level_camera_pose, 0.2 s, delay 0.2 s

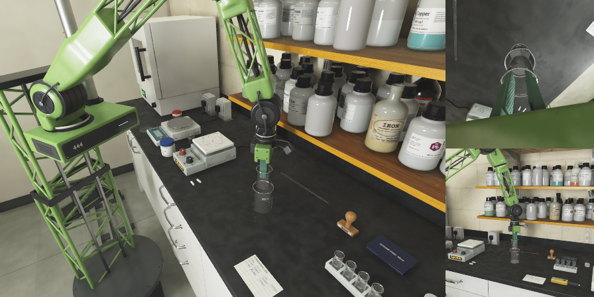R 119 529 712, 0 100 0, -32 1 -95, 21. Base. Camera 673, -2 50 86, 100 4 0
R530632428500600500468501405021 B500500500

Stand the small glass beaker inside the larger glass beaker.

R530648428500600500468501405025
